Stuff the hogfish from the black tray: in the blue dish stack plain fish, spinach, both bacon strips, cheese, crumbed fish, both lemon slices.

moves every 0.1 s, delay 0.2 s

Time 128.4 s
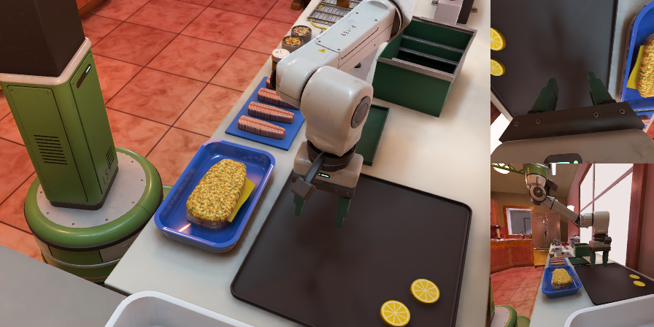C544 R537657383499600500407499536057e568588461

R545500472
R545501471
R546501471
R542504474
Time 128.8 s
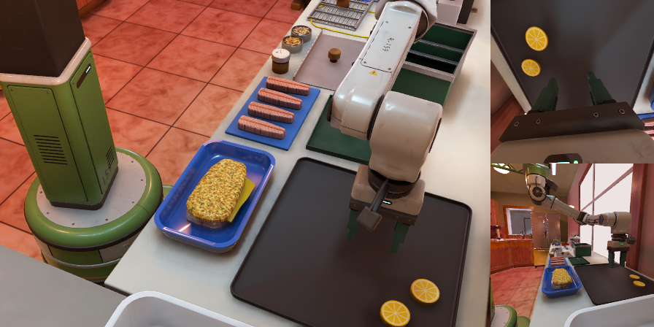C544 R557658370499600501406499535057e567583452

R530512481499499499500
R518517488
R508513495
R502506499
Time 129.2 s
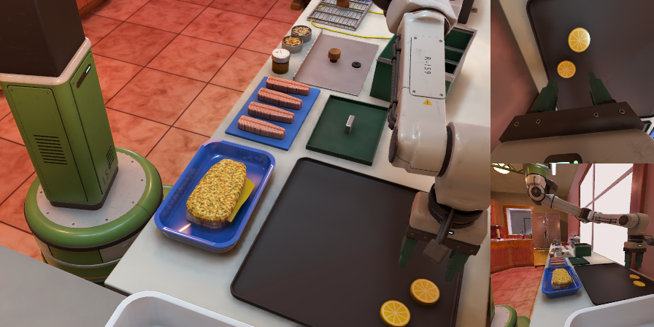C544 R573661360499600500406499534057e561581442

hold
hold
hold
R499508501
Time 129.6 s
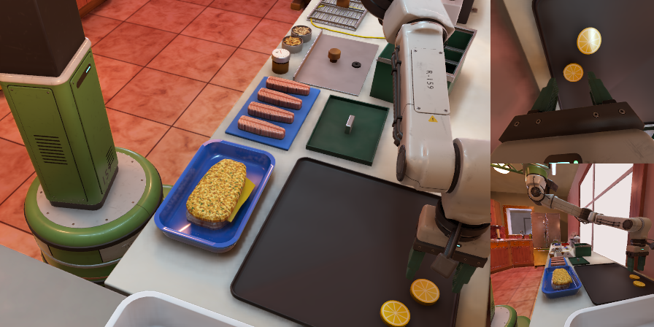C544 R574664359500600500406500534057e561582441

R498516501
R498519500
R500516500
R500513501
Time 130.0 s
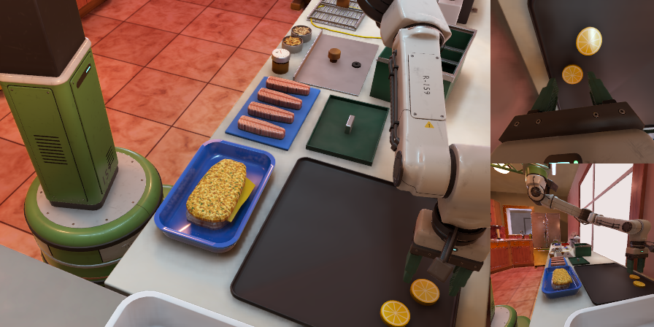C544 R574668360500600500406500534057e559584440

R500509500
R500504500
R500501500
R500500500500500500484
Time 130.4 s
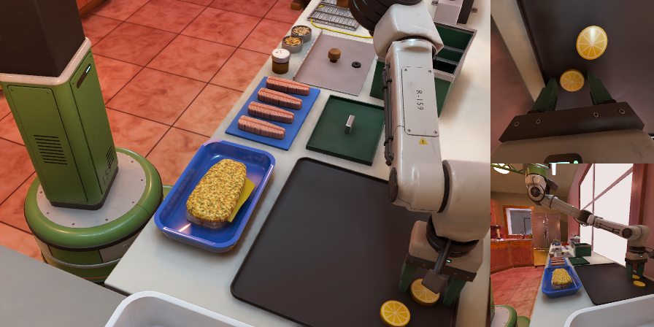C544 R574674360500600500406500534057e557586439

hold
hold
hold
hold
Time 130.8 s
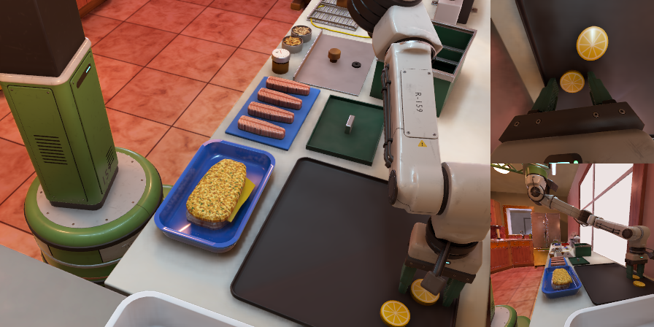C544 R574674360500600500406500534048e557586439

hold
R500498500
R500490500
R498481501
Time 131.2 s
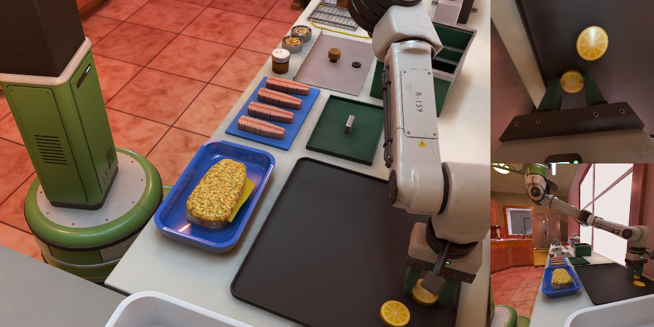C544 R574674360500600500406500534042e557586439

R490474506
R481472512
R476477514
R476485514e510500517
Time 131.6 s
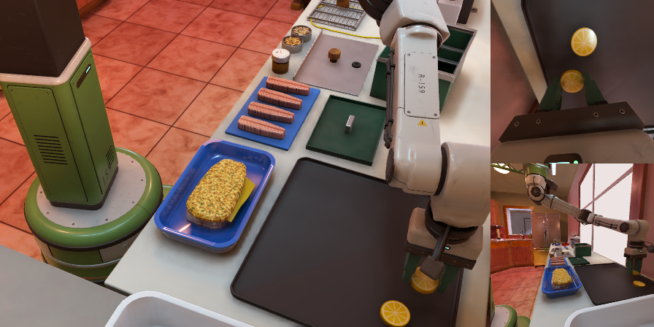C544 R568662363500600499406500534042e563583445

R483492510e505503511
R492495505e502502504
hold
R499499500
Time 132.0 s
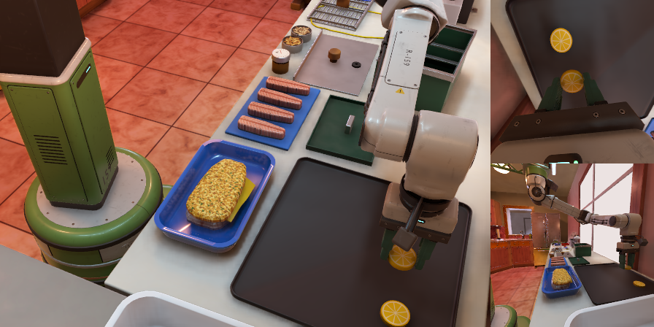C544 R562659367500600500406500534042e566583451

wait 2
R489499507
R478499515
R467498522
R460498527501501500500
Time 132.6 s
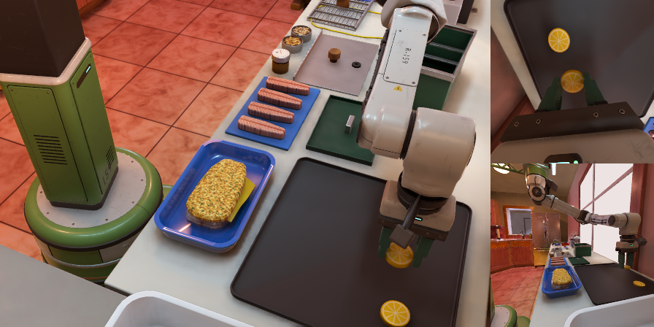C544 R559659369500600500406500534042e567584454

R457498529
R457498530
R456498530500500500500e498514517
R456498530
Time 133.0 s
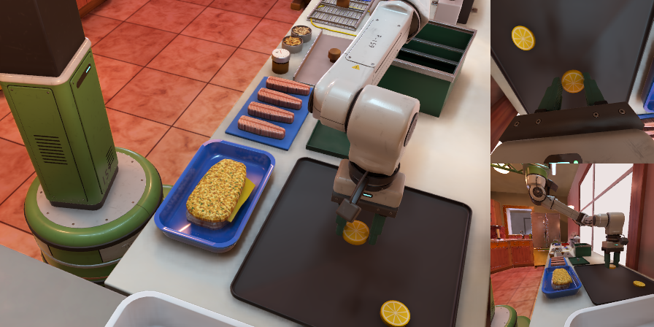C544 R542658380500600500406500535042e568588462

R456498530
R457498529
R457499529
R457498530501501500500
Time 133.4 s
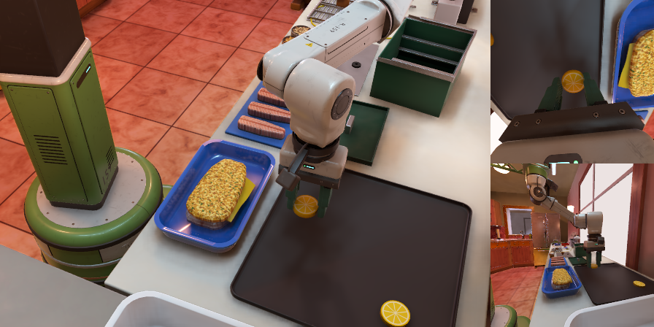C544 R523657393500600500406501535042e567593467

R456498530
R456499529e489517499
R460503527
R465508524
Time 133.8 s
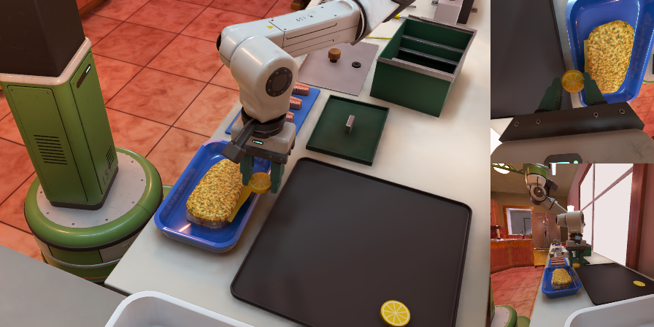C544 R504656406501600500407500536042e563599467

R478514515500501500500
R491516506
R498512502
R499506500
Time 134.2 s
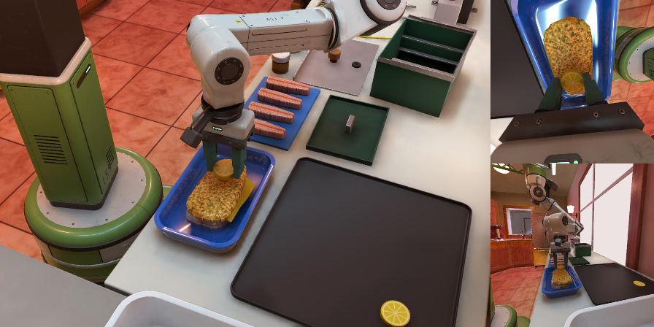C544 R492661415501600500407501537042e559604467

hold
hold
hold
R500500500500500500512
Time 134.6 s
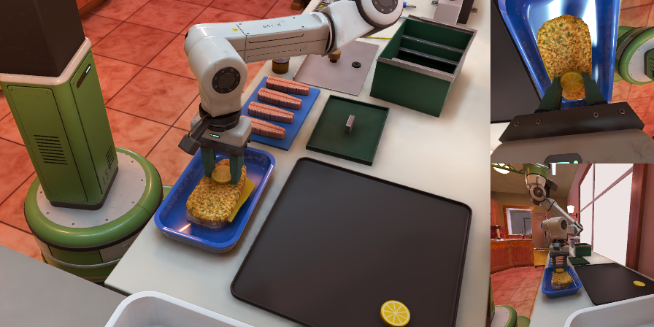C544 R491663415500600500407500537042e559605467

hold
hold
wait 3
R502493499
R505482496
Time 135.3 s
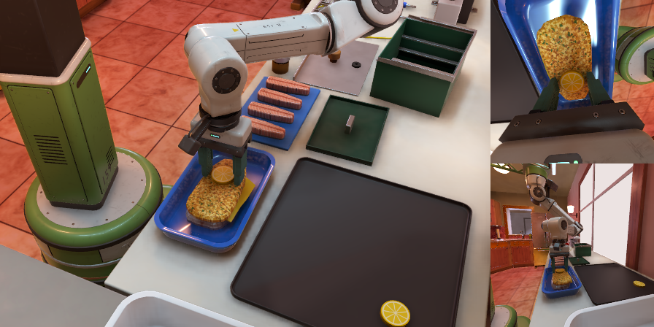C544 R491663415500600500407500537054e559605467

R513479488500499500504
R525485476
R534493468e508487497
R536498465e507489496
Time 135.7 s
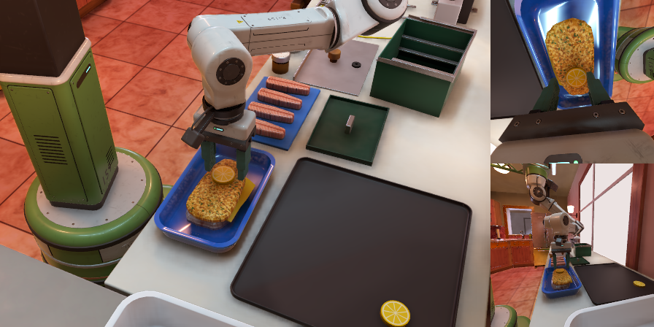C544 R496657411500600500407500536054e562600466

R537500465
R537501465
R537501465
R537501465
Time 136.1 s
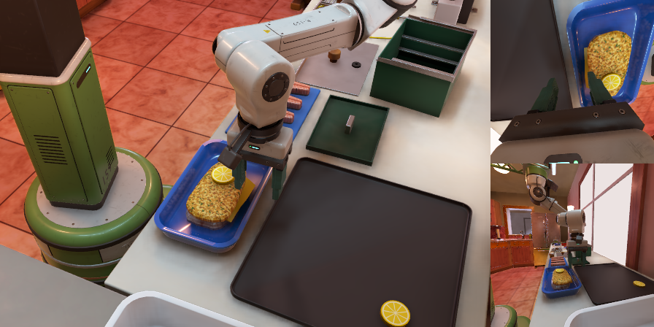C544 R514656394500600500407500536058e564595463

R537501465
R537501465
R537501465499499500500
R537501465
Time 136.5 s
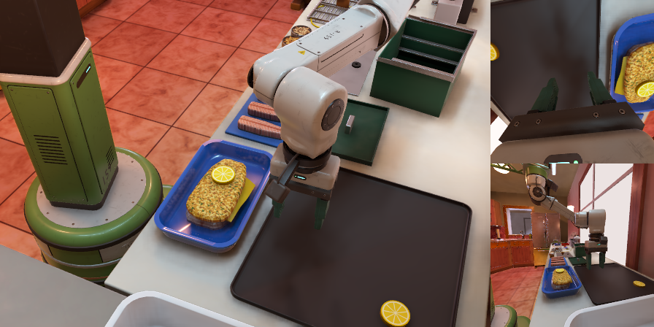C544 R528657380500600501407500536058e565589456

R536501466
R536501465500500500500
R537501465
R537502465
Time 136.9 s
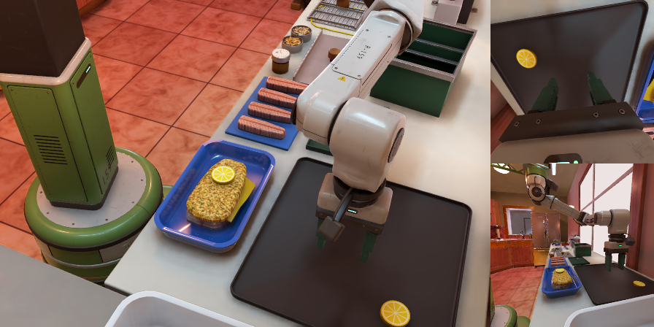C544 R544657365500600500406500535058e563584446

R531507471
R521515480
R511516490
R504511496
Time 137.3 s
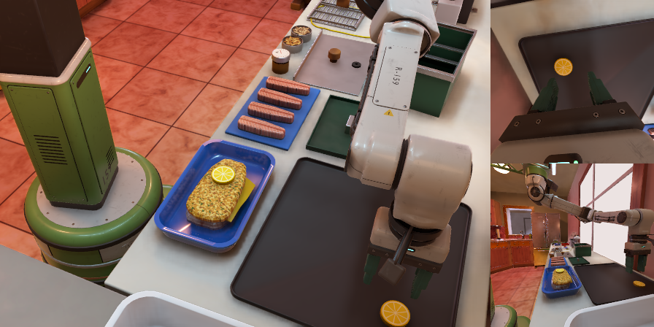C544 R558660351499600501406499535058e555581434

hold
R500501500
hold
R500500500500499500500
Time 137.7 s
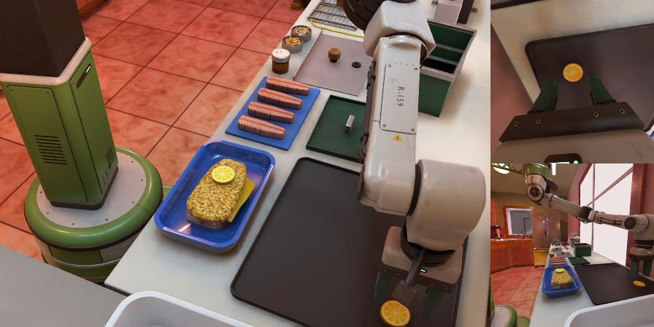C544 R560664350500600500406500535058e553582432

hold
hold
R499508501
R499516502
R499519501
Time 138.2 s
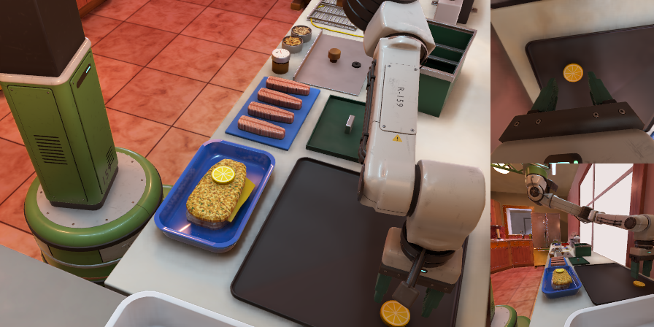C544 R560664349500600500406500534058e553583432

R500516501
R500513500
R500509500
R500505500
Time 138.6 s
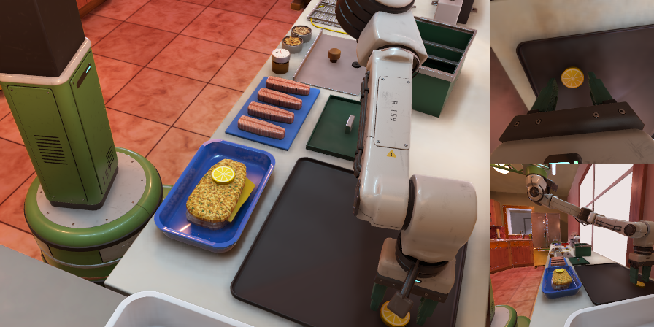C544 R560672350500600500406499534058e550586431

hold
hold
R500499500500500500485
hold
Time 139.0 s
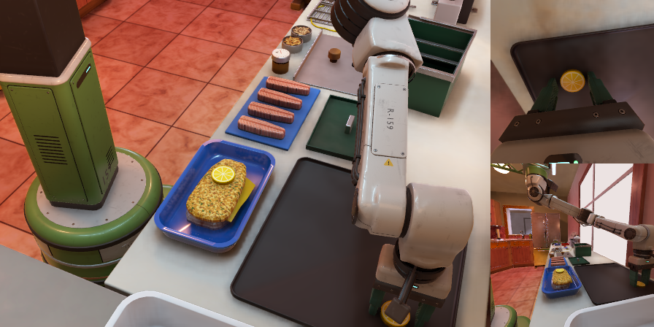C544 R560674350500600500406500534058e549587430

hold
hold
hold
hold
hold
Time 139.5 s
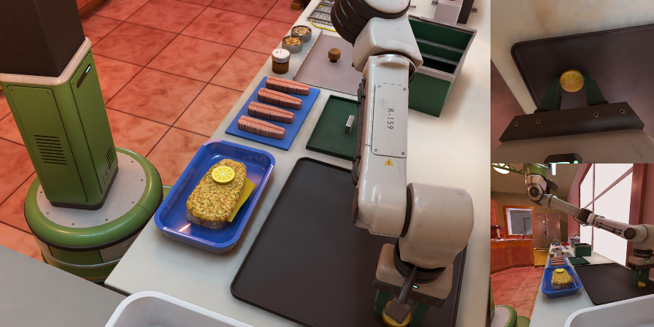C544 R560674350500600500406500534043e549587430

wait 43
R500498500
R500491501
R498482502
R491474507e517495516
R483471514
R479477518500500500500
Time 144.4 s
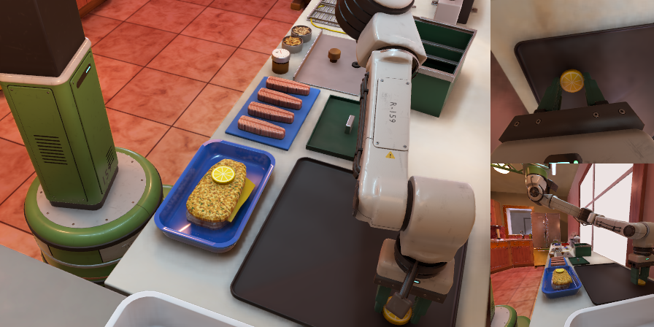C544 R559668351500600500406500534043e554585434

R478485518
R485492512
R493495506
hold
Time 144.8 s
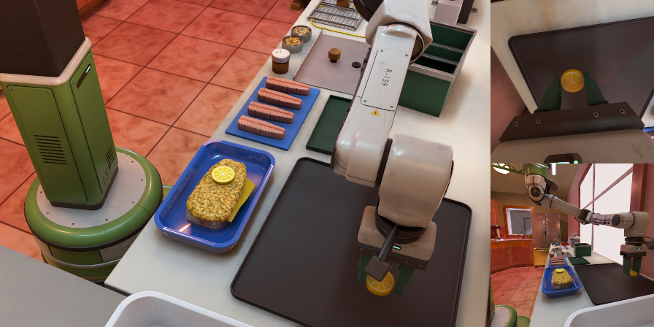C544 R551660358500600500406500534043e560584442

hold
hold
R489499507
R477498516
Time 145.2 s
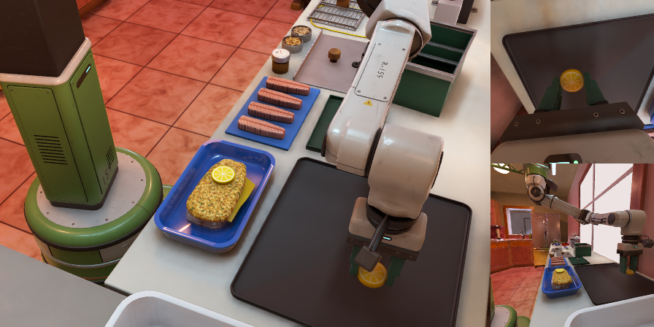C544 R550659359500600500406500534043e560584442

R466498524
R459498529
R456498531
R456498531e499515515
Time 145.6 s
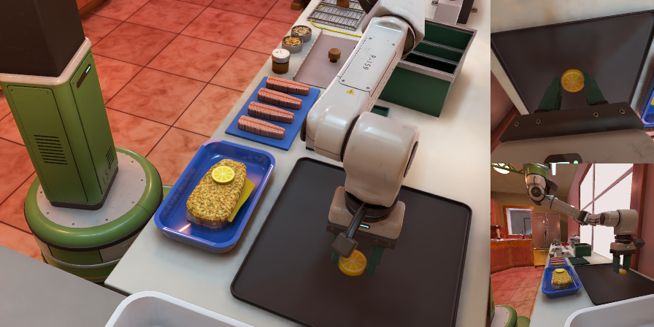C544 R539658366500600500406500534043e563587449

R455498531
R455498531
R456498531
R456498531
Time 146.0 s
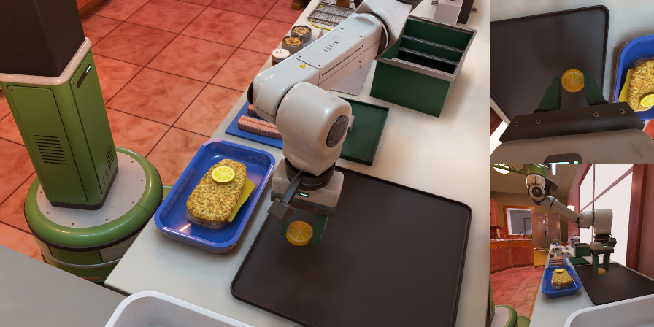C544 R519657380500600500406500534043e562593455

R455498531
R456498530
R458503529e486517499
R463508526e485518500
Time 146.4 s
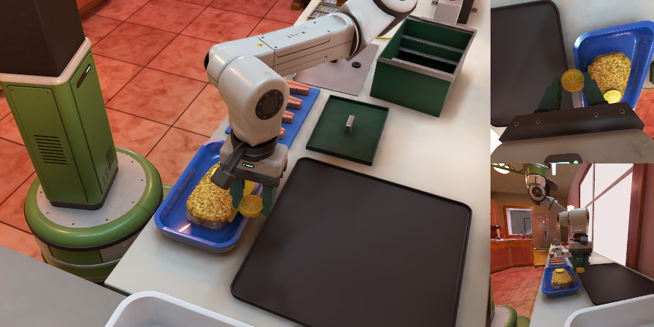C544 R500656394500600500406500534043e559599456

R477513516
R490516507
R498513502
R499507500
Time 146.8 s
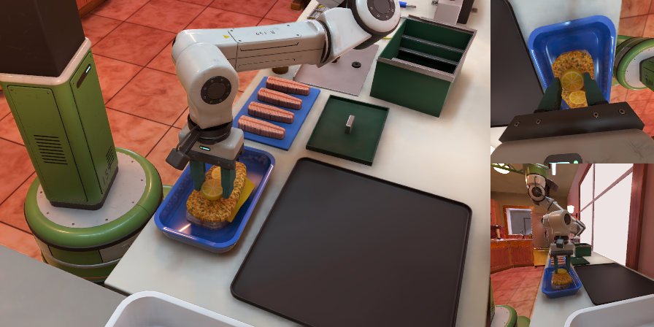C544 R487661402500600500406500534043e554605456

hold
R500500500
hold
hold
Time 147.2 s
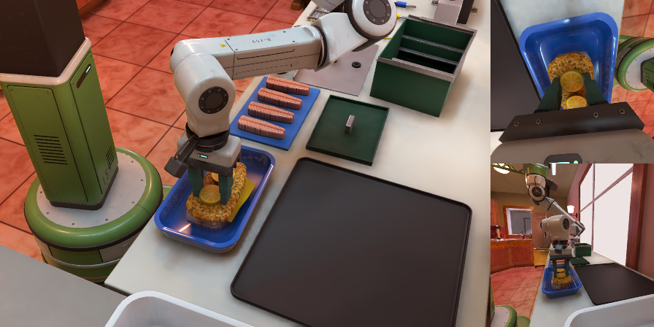C544 R487663403500600500406500534043e554605456

R500500500500500500512
hold
hold
hold
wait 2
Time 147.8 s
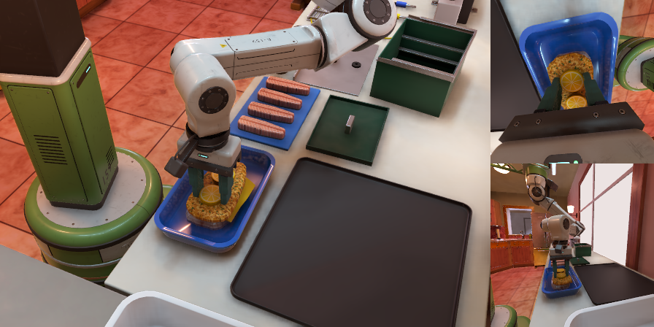C544 R487663403500600500406500534051e554605456

R500498500
R500489500
R500479500500500500539
R500468500e509483488
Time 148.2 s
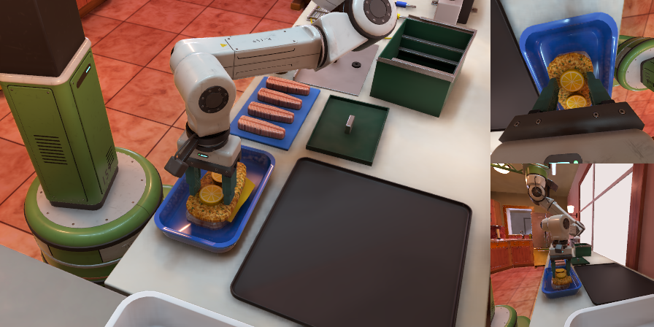C544 R487662403500600500406500534055e554605456

R500461500e513471481
R500465500e513468481
R499474500e510471484
R500486500e506482490
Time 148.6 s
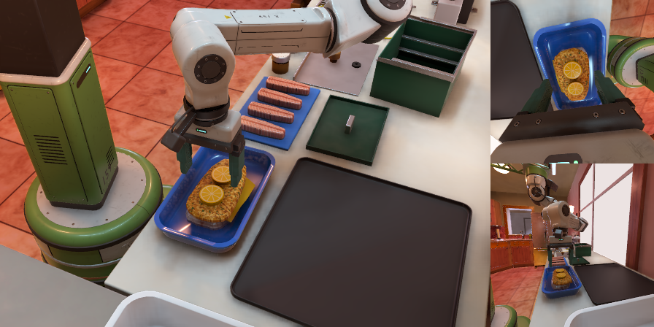C544 R487647403500600500406500534091e559594450

R500495500
hold
hold
R500500500
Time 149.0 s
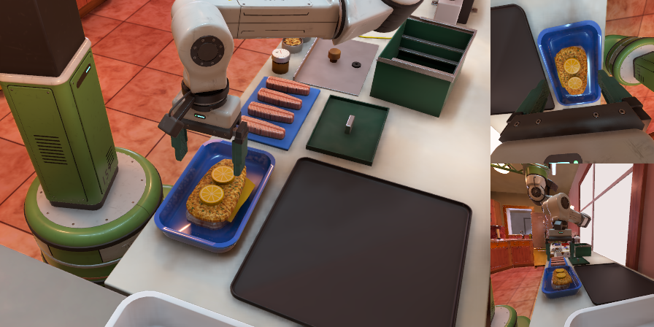C544 R487643403500600500406500534094e560590447

hold
hold
hold
hold
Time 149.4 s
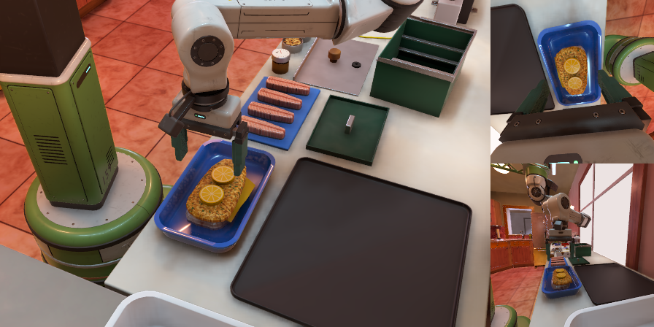C544 R487643403500600500406500534094e560590447

hold
hold
hold
hold
